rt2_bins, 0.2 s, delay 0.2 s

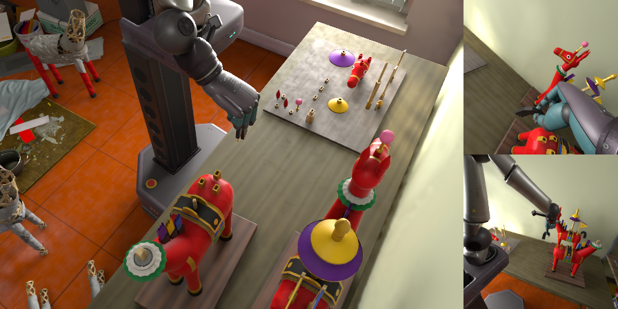R 422 -207 1061, 5 1 -100, 96 27 5, 0, tips 15 35 124, 16 54 126, 6 45 66, -10 41 59, -22 41 53. Base. Camera 734 -622 1672, -37 45 -81, 77 63 0

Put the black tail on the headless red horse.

0 128 120 113 128 128 126 255 128 128 128 128 128 128 128 128 128 128 128 128 128 128 128 128 128 128
